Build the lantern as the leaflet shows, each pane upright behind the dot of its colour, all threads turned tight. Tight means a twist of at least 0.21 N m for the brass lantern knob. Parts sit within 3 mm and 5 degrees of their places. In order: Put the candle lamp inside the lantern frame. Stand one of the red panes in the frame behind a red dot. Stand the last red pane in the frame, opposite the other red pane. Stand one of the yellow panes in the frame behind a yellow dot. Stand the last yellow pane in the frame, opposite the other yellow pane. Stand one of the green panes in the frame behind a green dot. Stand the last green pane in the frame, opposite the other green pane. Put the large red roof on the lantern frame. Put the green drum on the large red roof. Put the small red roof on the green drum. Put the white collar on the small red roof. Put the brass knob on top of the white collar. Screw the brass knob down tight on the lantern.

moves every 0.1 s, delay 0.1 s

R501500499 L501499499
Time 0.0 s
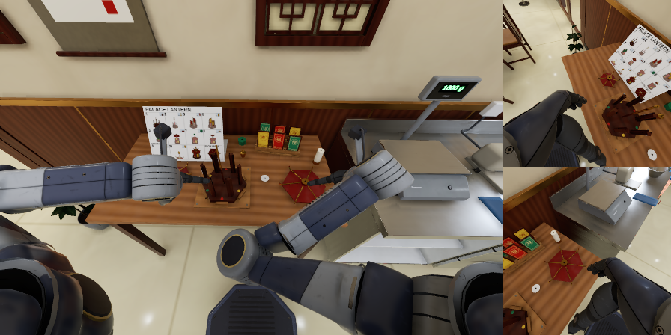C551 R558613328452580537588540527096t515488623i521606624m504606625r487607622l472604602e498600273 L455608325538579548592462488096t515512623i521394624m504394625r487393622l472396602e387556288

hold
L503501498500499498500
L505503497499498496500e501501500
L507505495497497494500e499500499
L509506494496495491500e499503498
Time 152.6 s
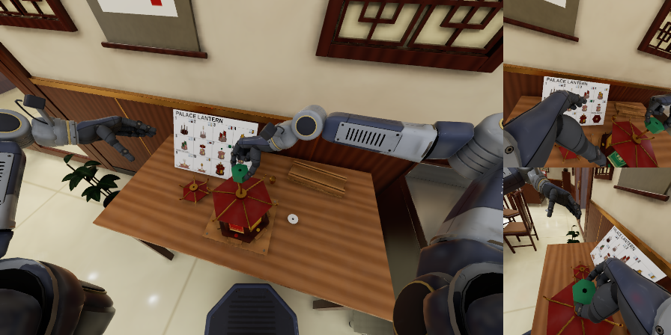C551 R492602333464587466431500573027t514517624i514574625m507545563r490543556l478542551e601550300 L421588347578562488485500401096t515512623i521394624m504394625r487393622l472396602e381591257

R499503499
R499504499499499499500
R500505499
R501505498
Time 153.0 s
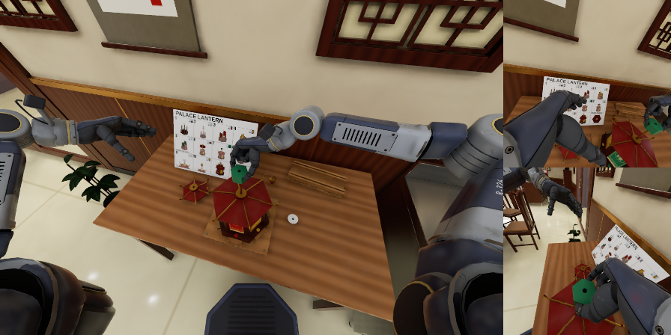C551 R492604333465587464430502572027t514517624i514574625m507545563r490543556l478542551e600551301 L421588347578562488485500401096t515512623i521394624m504394625r487393622l472396602e381591257

R501505498
R501505499
R501505499
R501504499
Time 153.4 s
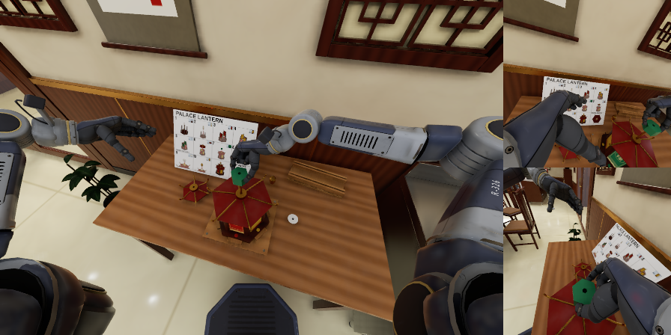C551 R492606333465587464430502572027t514517624i514574625m507545563r490543556l478542551e600553302 L421587347578562488485500401096t515512623i521394624m504394625r487393622l472396602e381591257

R501504499
R501504499
hold
hold
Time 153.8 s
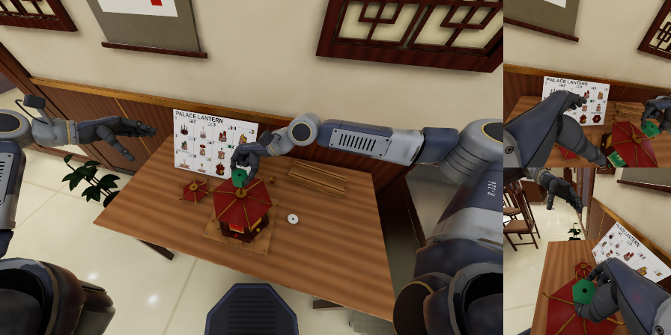C551 R492608333465587464430502572027t514517624i514574625m507545563r490543556l478542551e600554302 L421588347578562488485500401096t515512623i521394624m504394625r487393622l472396602e381591257

hold
R501510499e499504501
R501522499e499512502
R501530499500500501500e499519502
R501533499e497521502
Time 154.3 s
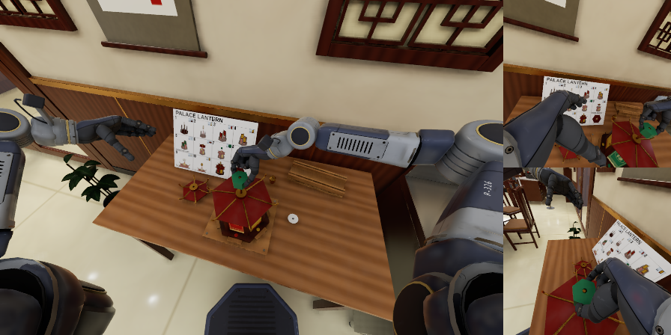C551 R492615333465586464430502572028t514517624i514574625m507545563r490543556l478542551e600559302 L421588347578562488485500401096t515512623i521394624m504394625r487393622l472396602e382591257

R501530499e497518502
R501521500e498513501
R501511499e499510500
Re500502500
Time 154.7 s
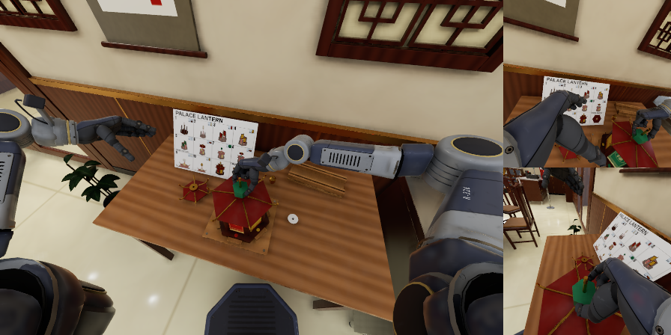C551 R492626333465586464430501571028t515516624i514574625m507545563r490543556l478542551e599564303 L421587347578562488485500401096t515512623i521394624m504394625r487393622l472396602e381590257

hold
hold
hold
Li499500500m500507500r500502500
Li497500500m500533494r500520501l501508504
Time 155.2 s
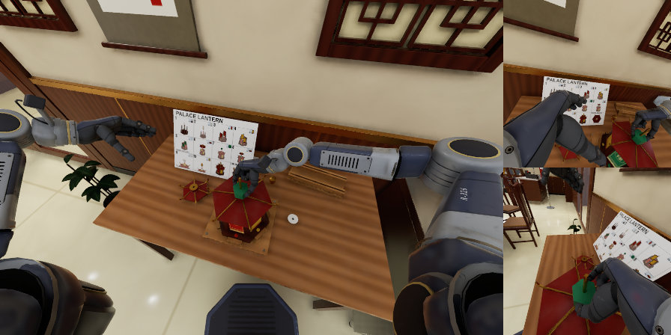C551 R492626333465586464430501572028t515516624i514574625m507545563r490543556l478542551e599564303 L421587347578562488485500401096t515512623i521394624m504394625r487393622l472396602e381591257

Li495500500m501555473r501552487l503537506
Lm502549457r502561457l507561486
Li497500500m502526462r502540448l506552460
Lr502512463l504525456
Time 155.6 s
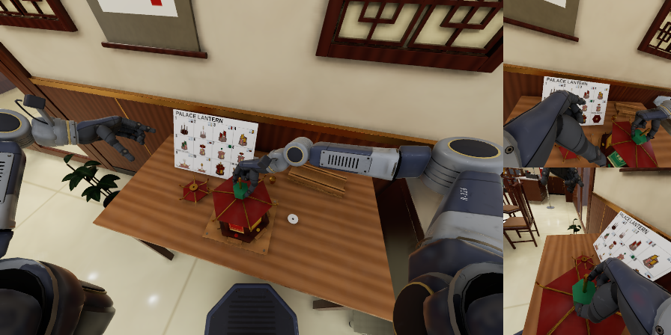C551 R492626333465586464430501572028t515516624i514574625m507545563r490543556l478542551e599564303 L421587347578562488485500401072t515512623i516396624m505453590r489456592l477450599e381591257

Lm500502493r501501488l500503472
Lm500500494r500500498l500500492
Rt501514498i502488498 L501501499t500496501i500508501m500500496r500500497l500499496
Rt500505500i501496500 L502509502t500488501i500516501
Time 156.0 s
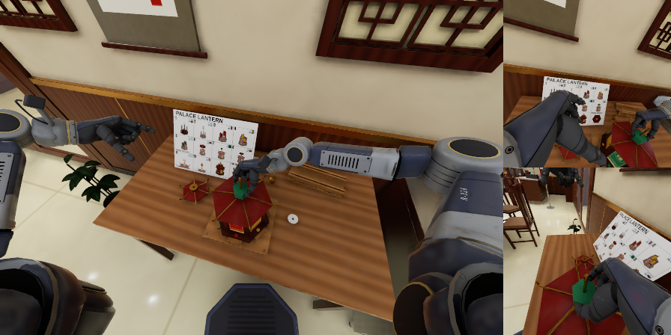C551 R492626333465586464430501572028t515516624i514574625m507545563r490543556l478542551e599564303 L421588347578562488485500401071t515512623i515395624m506456575r490460569l479462562e381591257

Rt500499500i500501500 L504520505t500487501i500515501
Rt500498500i499502500 L505531508500500501500t500487500i500513500
R501500499t500497500i499503500 L505539510500500502500t500488500i500506500
Rt500496500i500504500 L506543511500500503500t500489500i500505500e510515504
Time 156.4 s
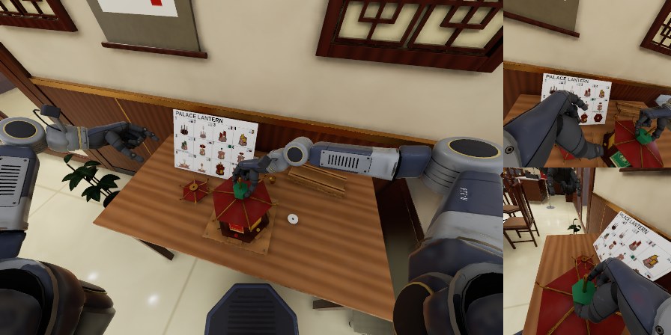C551 R492626333465586464430501572031t515514624i514576625m507545563r490543556l478542551e599564303 L422598350577562488485500401045t515496624i515415625m506456575r490460566l478461560e385597258

Rt500493500i500508500m500499505r500500503l500499503 L506545511501500503500t500495500i500504500e510514504
Rt500495500m500498507r500499503 L506546510501500503500t500496500e511515505
R502498499i500505500m500498507r500498507l501498506 L506547510t500493500i500508500m500500499r500500499l501500499e512515506
R506492504i501502500m500500506r500499503l500499503 L506546511500499502500t500499500i500501500l501500500e512513507
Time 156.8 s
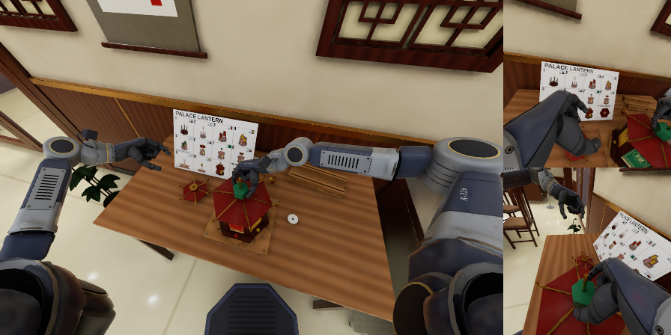C551 R492626333465586464430501572040t515508625i514584625m507543569r490542559l478540553e599564302 L424618355575565488484500401035t515488624i515420625m506456575r490460566l478461560e390603260

R512486510500500501500r500500502 L505546511501499503500t500494499i500506499e512512508
R518486516t500501500m500501503r500500502l500500502 L505546510501500503500t500502500i500497500
R522488519 L505547509500500503500m500500501
R530486518499503502500e513504488 L505546509500499503500
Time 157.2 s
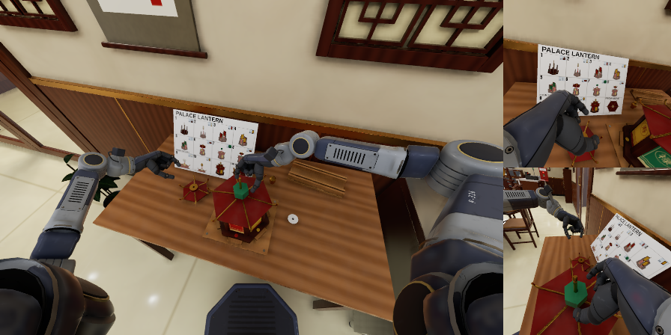C551 R498621339464586464430501572041t515508625i515585625m507543574r490541563l478539557e602565300 L426640360573568489485500401030t515484624i515422625m506456574r490460566l479461559e395609264

R538483515498506503500r500500502l501500502e521502480 L505546508501499503500
R545481511498509505500e525502474 L504542506
R548480507497510506500r500500502 L503537504500500502500
R549480504497511506500r500499501 L502527502e508501511
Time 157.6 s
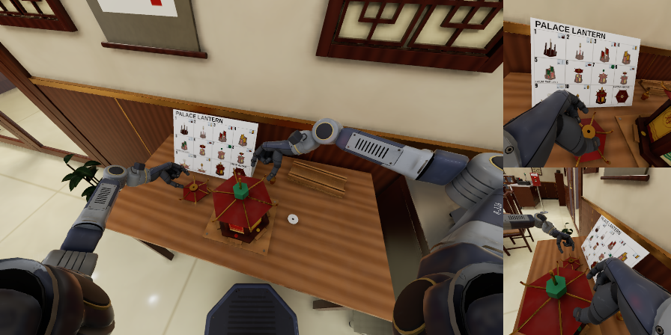C551 R514613345456583466438499578041t515508625i515585625m507543574r490541565l479539559e613565288 L428659363571570489485500401033t515486624i515420625m506456575r490460566l479461559e401612269

R548481502497511506500 L501518500e506499508
R548482500497511506500 L500510499501499501500e503500504
R548483499497511506500 L500504499e502500502
R549484499497511506500
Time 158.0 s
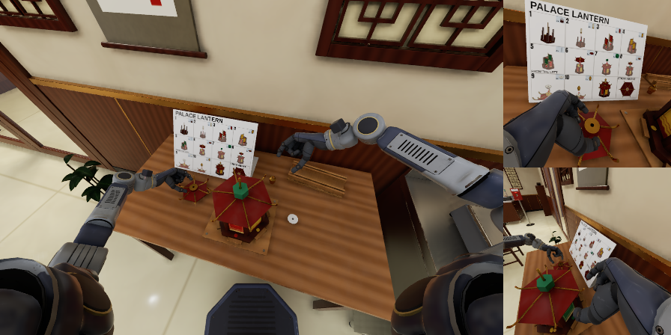C551 R535605346443577471453497588041t515508625i515585625m507543574r490540566l479539559e622567272 L428667364570571490485500401033t515486624i515420625m506456575r490460566l479461559e402612271

R549484499497511506500 L500500499500500500500
R549485498497511506500e509503469
R550487497497511506500e507502471 L500499500
R550490495497510506500e505504473
